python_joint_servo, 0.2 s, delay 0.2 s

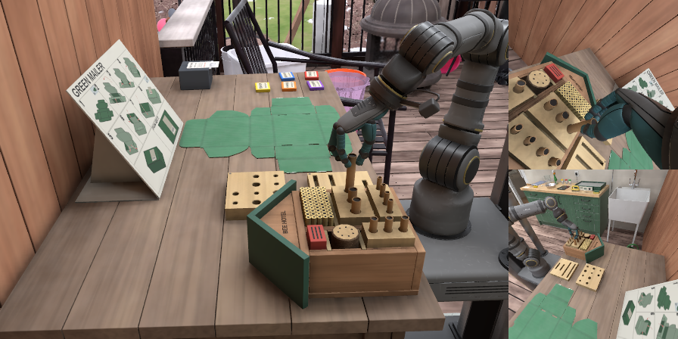R joints -41 -22 6 109 -27 73 49, 317 184 1015, -4 -8 -100, 100 -1 -3, 9, tips 13 28 105, 18 48 105, 3 51 105. Torso joints 379. Base. Camera 483 894 1400, 1 -87 -49, -100 1 -3
arm.servo_j([-0.711, -0.382, 0.110, 1.895, -0.464, 1.266, 0.863])
arm.gripper.move(0.009)
arm.move_thumb(0.013, 0.028, 0.105)
arm.move_index(0.018, 0.048, 0.105)
arm.move_middle(0.003, 0.051, 0.105)
torso.move(0.379)
base.move(0.000, 0.000, 0.000)

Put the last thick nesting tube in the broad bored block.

arm.servo_j([-0.699, -0.401, 0.120, 2.061, -0.470, 1.131, 0.930])
arm.gripper.move(0.005)
arm.move_thumb(0.013, 0.030, 0.105)
arm.move_index(0.017, 0.046, 0.105)
arm.move_middle(0.003, 0.050, 0.105)
